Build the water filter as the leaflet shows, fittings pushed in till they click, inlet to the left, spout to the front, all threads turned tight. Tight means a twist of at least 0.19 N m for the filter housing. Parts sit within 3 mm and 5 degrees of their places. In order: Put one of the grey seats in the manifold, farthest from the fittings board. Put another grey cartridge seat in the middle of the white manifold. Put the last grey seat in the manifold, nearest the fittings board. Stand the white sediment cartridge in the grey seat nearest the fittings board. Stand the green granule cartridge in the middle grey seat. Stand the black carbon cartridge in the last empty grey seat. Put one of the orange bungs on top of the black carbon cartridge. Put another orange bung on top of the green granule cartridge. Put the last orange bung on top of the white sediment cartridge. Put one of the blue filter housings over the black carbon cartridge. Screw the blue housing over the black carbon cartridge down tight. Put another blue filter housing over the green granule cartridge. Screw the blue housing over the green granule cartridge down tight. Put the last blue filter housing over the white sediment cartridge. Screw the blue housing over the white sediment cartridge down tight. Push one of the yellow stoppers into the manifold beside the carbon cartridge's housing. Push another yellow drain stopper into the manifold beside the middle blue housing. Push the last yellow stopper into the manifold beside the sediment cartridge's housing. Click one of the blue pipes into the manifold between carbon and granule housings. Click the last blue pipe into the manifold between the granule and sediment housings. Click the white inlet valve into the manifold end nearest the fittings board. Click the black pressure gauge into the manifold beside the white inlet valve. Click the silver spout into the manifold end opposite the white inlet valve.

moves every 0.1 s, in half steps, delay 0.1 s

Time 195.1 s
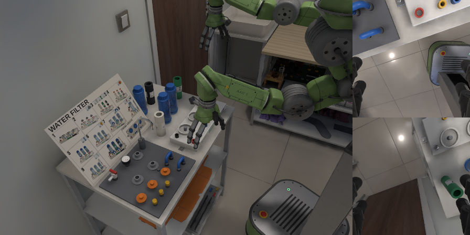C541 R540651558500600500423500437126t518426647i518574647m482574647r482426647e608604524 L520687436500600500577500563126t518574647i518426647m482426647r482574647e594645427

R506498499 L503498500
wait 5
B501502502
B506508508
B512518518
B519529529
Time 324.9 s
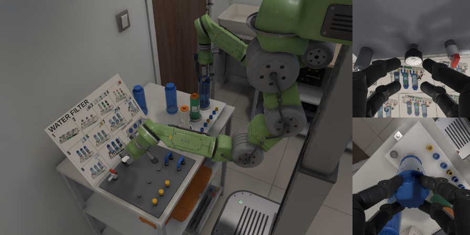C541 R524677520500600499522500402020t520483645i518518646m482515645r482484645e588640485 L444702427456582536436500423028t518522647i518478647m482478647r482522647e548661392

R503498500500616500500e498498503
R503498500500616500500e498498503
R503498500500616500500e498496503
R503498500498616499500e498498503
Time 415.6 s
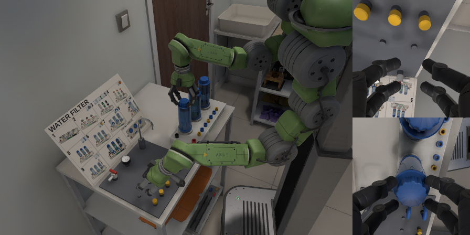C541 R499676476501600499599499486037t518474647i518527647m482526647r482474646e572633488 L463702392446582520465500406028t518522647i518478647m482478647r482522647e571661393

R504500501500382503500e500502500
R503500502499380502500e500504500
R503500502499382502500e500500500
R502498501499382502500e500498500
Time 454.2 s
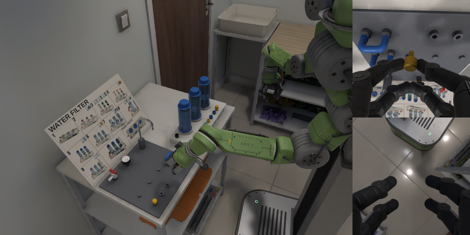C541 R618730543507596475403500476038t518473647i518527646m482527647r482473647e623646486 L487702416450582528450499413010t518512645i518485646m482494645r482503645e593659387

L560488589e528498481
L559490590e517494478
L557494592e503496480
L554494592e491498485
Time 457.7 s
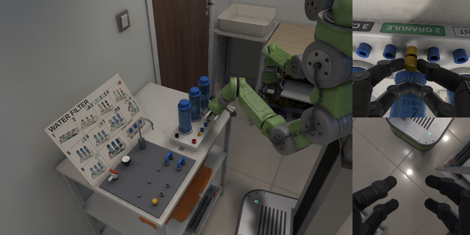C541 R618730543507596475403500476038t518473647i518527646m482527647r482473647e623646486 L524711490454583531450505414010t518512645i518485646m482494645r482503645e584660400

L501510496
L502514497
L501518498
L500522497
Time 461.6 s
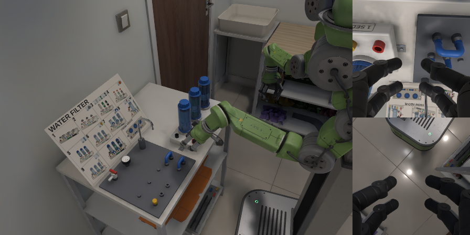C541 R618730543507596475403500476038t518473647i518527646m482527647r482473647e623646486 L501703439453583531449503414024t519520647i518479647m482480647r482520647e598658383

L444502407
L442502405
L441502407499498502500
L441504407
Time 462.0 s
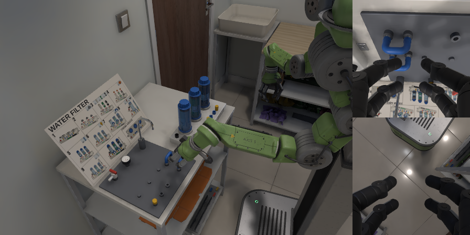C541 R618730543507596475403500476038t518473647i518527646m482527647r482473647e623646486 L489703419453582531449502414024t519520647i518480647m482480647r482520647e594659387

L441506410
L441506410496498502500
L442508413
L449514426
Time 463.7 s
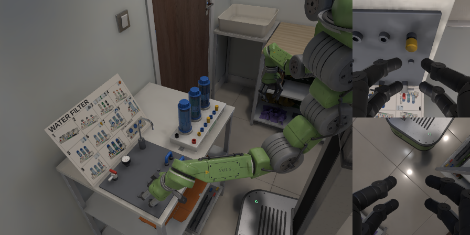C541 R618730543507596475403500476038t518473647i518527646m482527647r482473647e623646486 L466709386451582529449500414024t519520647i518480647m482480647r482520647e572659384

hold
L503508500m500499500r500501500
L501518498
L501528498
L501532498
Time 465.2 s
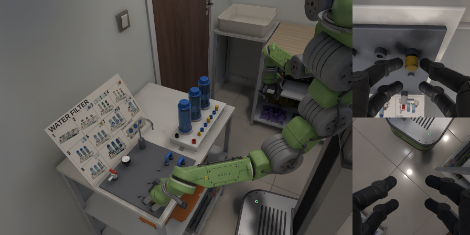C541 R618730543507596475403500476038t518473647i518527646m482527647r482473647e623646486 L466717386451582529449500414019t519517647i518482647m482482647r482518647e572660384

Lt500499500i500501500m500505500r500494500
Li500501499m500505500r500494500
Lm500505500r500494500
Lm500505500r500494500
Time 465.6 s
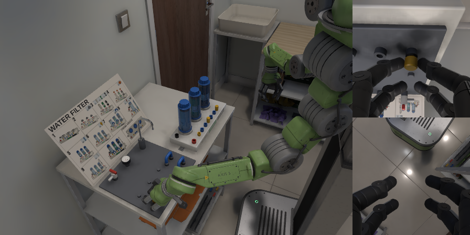C541 R618730543507596475403500476038t518473647i518527646m482527647r482473647e623646486 L466717386451582529449500414016t519515647i518483647m482488647r482511647e572660384

Lm500505500r500494500
Lm500505500
Lt500486494i500519492m500517491r500483490
Lt500473486i500536480m500533477r500467476
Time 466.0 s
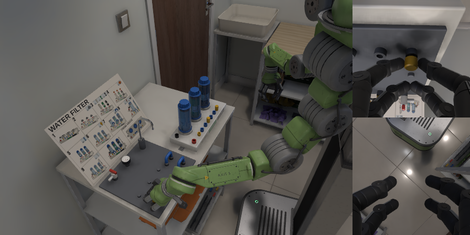C541 R618730543507596475403500476038t518473647i518527646m482527647r482473647e623646486 L466717386451582529449500414016t519515647i518483647m482492647r482506648e572660384

Lt500469482i500541473m500538470r500461469
L503488500t500470482i500541473
L503476500t500469481i500542472m500538470r500461469
L505464504i500543471m500539470r500460468
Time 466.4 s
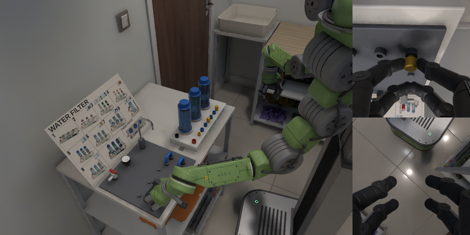C541 R618730543507596475403500476038t518473647i518527646m482527647r482473647e623646486 L466717386451582529449500414011t519512646i518486646m482495645r482504646e572660384

L510458513i500544470m500539469r500460467
L522454533t499469480i500544469m500540468r500459466
L539456554t499467479i500545467m500541466r500458464
L549464573
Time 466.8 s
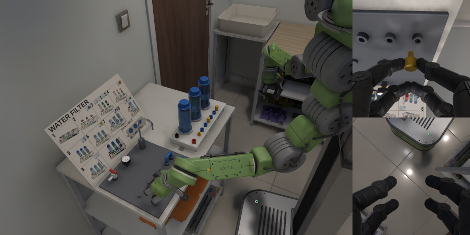C541 R618730543507596475403501476038t518473647i518527646m482527647r482473647e623646486 L468708390450582529450500414010t519512646i518486646m482495645r482504646e575659385

L556472583
L558480587
L558484587
L558490587
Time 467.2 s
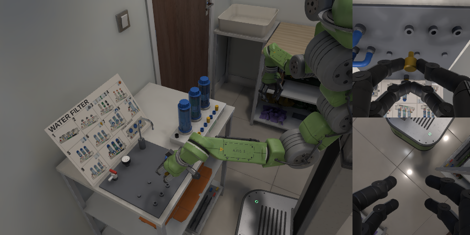C541 R618730543507596475403500476038t518473647i518527646m482527647r482473647e623646486 L479702406450582528450499414010t518512646i518485646m482495645r482504645e587659388

L558492587
L555494588
L555496588
L554498589e511502483
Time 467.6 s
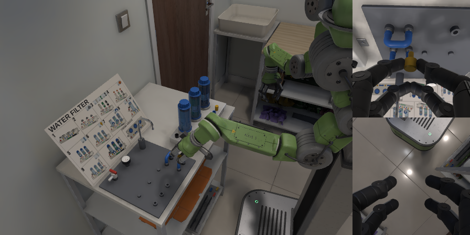C541 R618730543507596475403500476038t518473647i518527646m482527647r482473647e623646486 L492700425450582528450499414010t518512646i518485646m482495645r482504645e596658386

L553500591e500504484
L552502592e490504490
L548504594
L543508593
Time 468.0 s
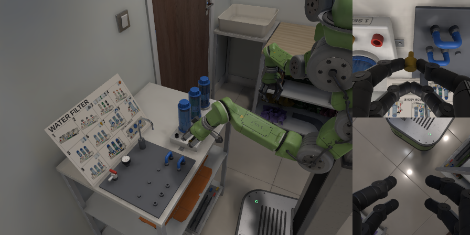C541 R618730543507597475403500476038t518473647i518527646m482527647r482473647e623647486 L503700445450582528450499413010t518512646i518485646m482495645r482504645e597658383

L539510590
L530516578t501468480i499546467
L523520562
L514522537
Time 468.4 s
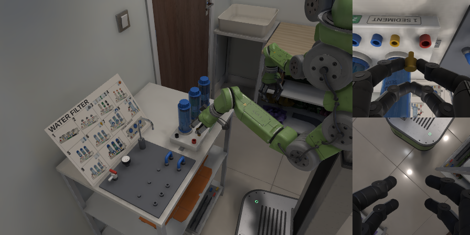C541 R618730543507596475403500476038t518473647i518527646m482527647r482473647e623647486 L511703463450582528450499414010t518512646i518485646m482495645r482504645e591659386

L506518515
L503510502
hold
hold
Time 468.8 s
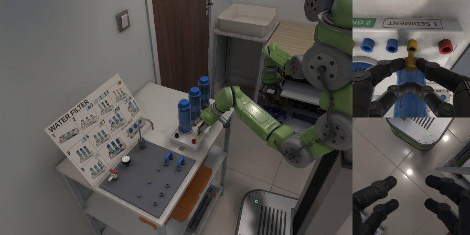C541 R618730543507596475403500476038t518473647i518527646m482527647r482473647e623647486 L513706469450582529450500414010t519512646i518485646m482495645r482504645e589660388

hold
hold
L500500497
hold
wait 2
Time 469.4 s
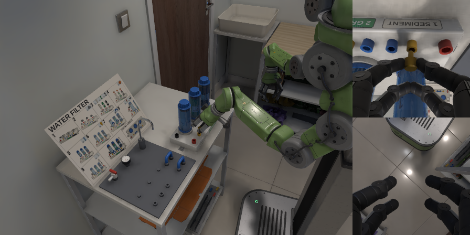C541 R618730543507596475403500476038t518473647i518527646m482527647r482473647e623647486 L513707469451582529449500414010t519512646i518485646m482495645r482504645e589660388

L498500499
L497502498500500503500
L497506498502500504500
L500508497
L501510498
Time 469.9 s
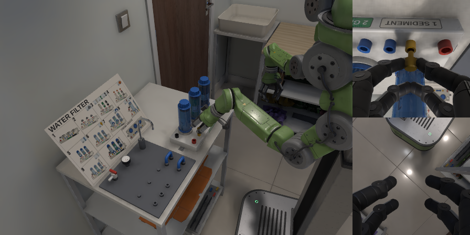C541 R618730543507596475403500476038t518473647i518527646m482527647r482473647e623647486 L512708469449581530449500414010t519512646i518485646m482495645r482504645e589660388

L501510498
L501510498
L501512498
L501512498
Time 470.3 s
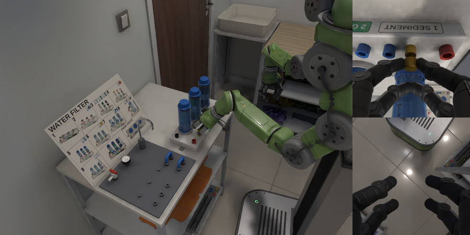C541 R618730543507596475403500476038t518473647i518527646m482527647r482473647e623647486 L512710469449581530449500414010t519512646i518485646m482495645r482504645e590660388

L501510498
L501510498
L501514498
L500518497
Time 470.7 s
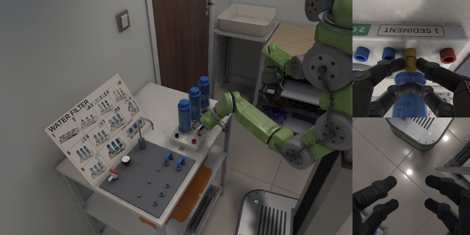C541 R618730543507597475403500476038t518473647i518527646m482527647r482473647e623647486 L512711469449581530449500414010t519512646i518486646m482495645r482504645e589660388

L500522497
L500526497
L500530497
L498500499
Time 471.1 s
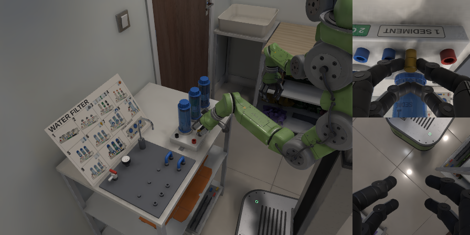C541 R619730543506597475403500476038t518473647i518527646m482527647r482473647e623647486 L512712469449580530449500414010t519512645i518485646m482495645r482504645e589661388

hold
hold
hold
hold
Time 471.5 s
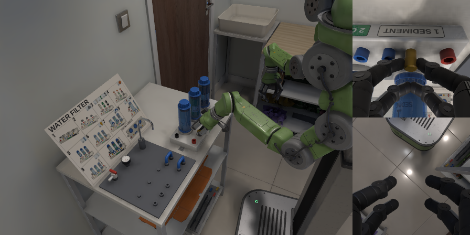C541 R618730543507596475403500476038t518473647i518527646m482527647r482473647e623647486 L512712469449581530449500414010t519512646i518486646m482495645r482504645e589661388

hold
L500498497
L500496497
L498494499
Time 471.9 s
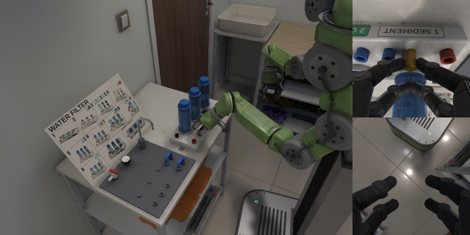C541 R618730543507596475403500476038t518473647i518527646m482527647r482473647e623647486 L512711469449581530449500414010t519512646i518485646m482495645r482504645e590660388

L501492498
hold
Lt499468479
L500492497
hold
Lt499475486i501537478m500533477r500466476
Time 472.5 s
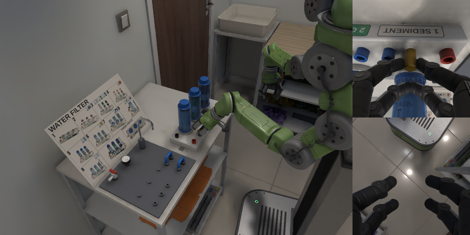C541 R618730543507596475403500476038t518473647i518527646m482527647r482473647e623647486 L512711469449581530449500414010t519512646i518485646m482495645r482504645e590660388

L501494498t500491496i500514495m500513494r500487494
L500498497t500501500i500500501m500500501r500501500
L498500499t500501500i500499500m500499500
Lt500501499i500499499m500499499r500501499
L500492497498504499500t500502499i500499499m500498499r500501499
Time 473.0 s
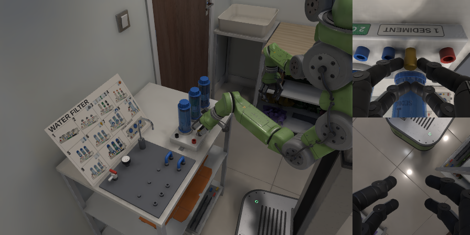C541 R618730543507596475403500476038t518473647i518527646m482527647r482473647e623647486 L512711469449581530449500414015t519514646i518483647m482493646r482507646e590660388

L499480494495512496500t500505500i500496500m500493500r500506500
L494468485489530491500t499507501i500494500m500489501r500512501
L485462470482550488500t499504501
L476464450474562487500t499501501i500499500
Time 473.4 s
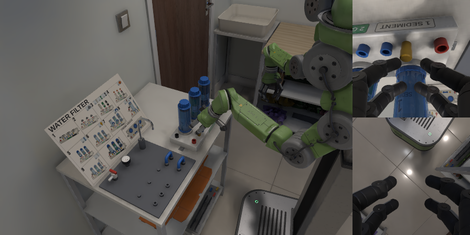C541 R618730543507596475403500476038t518473647i518527646m482527647r482473647e623647486 L511705466460586533432497427027t519521646i518477647m482483647r482516647e588659389

L468470431472566490500i500502500m500497500r500503500
L461480418469568493500i500503500r500502500
L457490409468570498500
L457498407469570501500
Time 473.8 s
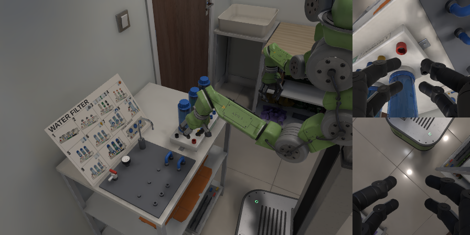C541 R618730543507596475403500476038t518473647i518527646m482527647r482473647e623647486 L503701450480594529405489470025t518520647i518479647m482480647r482520647e581656393

L458504408468568505500i500501500
L464508417470566509500
L471514428472564513500
L482518449476558514500
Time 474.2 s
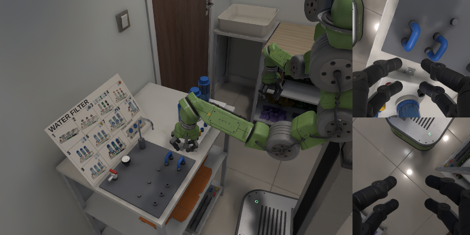C541 R618730543507596475403500476038t518473647i518527646m482527647r482473647e623647486 L496702434485597519403482515024t518520647i518480647m482480647r482520647e576656394

L489518468482548513500
L495512483487534510500
L501508493491520508500
L502504497496510505500
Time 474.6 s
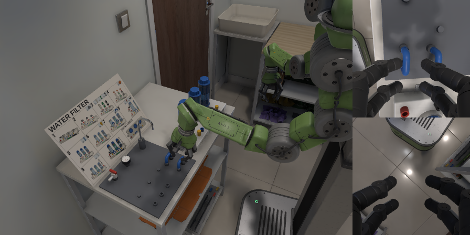C541 R618730543507596475403500476038t518473647i518527646m482527647r482473647e623647486 L493706428482598512414478547024t518520647i518480647m482480647r482520647e575658393

hold
hold
L503510500500498500500
L503522500499498502500
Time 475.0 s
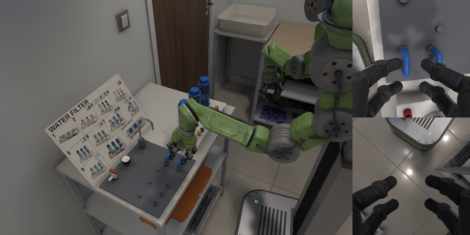C541 R618730543507596475403500476038t518473647i518527646m482527647r482473647e623647486 L493706428481597512416478549024t518520647i518480647m482480647r482520647e576658393

L503536500499498502500
L501544498
L501538498
L501524498
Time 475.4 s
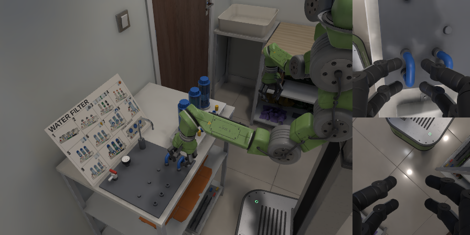C541 R618730543507596475403500476038t518473647i518527646m482527647r482473647e623647486 L494715428481598511415478549024t518520647i518480647m482480647r482520647e577659393

L503510500
hold
hold
hold
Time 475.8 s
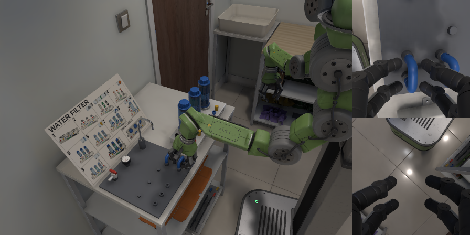C541 R618730543507596475403500476038t518473647i518527646m482527647r482473647e623647486 L494717428480597511416478549024t518520647i518480647m482480647r482520647e577660393

Lt500497500i500503500m500503500r500497500
Lt500494500i500505500m500505500r500494500
Li500505500m500505500
Lt500494500i500505500m500505500r500494500
Lt500494500i500505500m500505500r500494500
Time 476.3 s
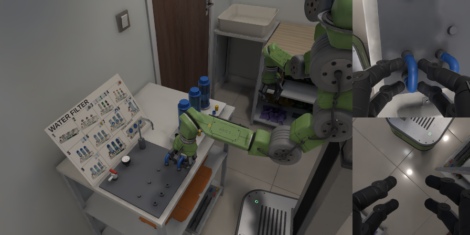C541 R618730543507596475403500476038t518473647i518527646m482527647r482473647e623647486 L494717428480597511416477549015t518515647i518484647m482484647r482515647e577660393

Lt500497500i500505500m500505500r500494500
Lt500495498i500508497m500507497r500493497
Lt500487493i500520490m500519490r500481490
Lt500479489i500530483m500530483r500471483
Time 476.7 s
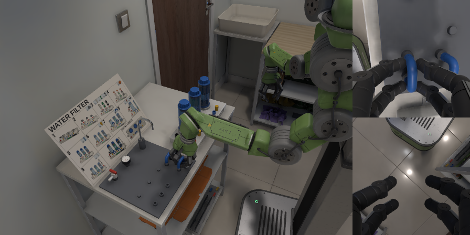C541 R618730543507596475403500476038t518473647i518527646m482527647r482473647e623647486 L494717428480597511416477549010t518512647i518486647m482486647r482512648e577660393

Lt500478488i500531482m500531482r500470482
L501496498
L501486498
L500476500r500471483
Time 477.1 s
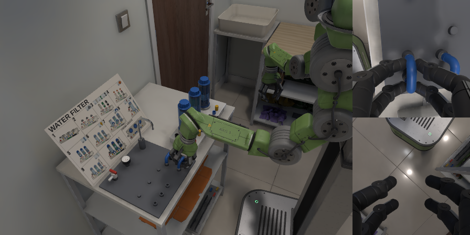C541 R618730543507596475403500476038t518473647i518527646m482527647r482473647e623647486 L494717428480597511416478549007t518510646i518487646m482487646r482510646e578660393

L503466502
L510458510
L529458528500500497500
L547462547498500496500
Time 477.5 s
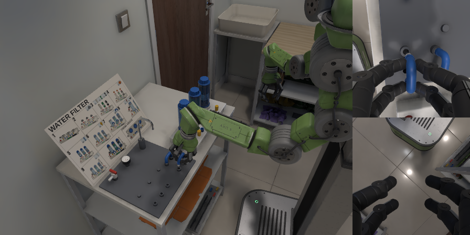C541 R618730543507596475403500476038t518473647i518527646m482527647r482473647e623647486 L495709430480597511416477548007t518510646i518487646m482488646r482510646e578658393

L558470565498500496500
L567478576498500496500
L569484581
L568488582500500497500
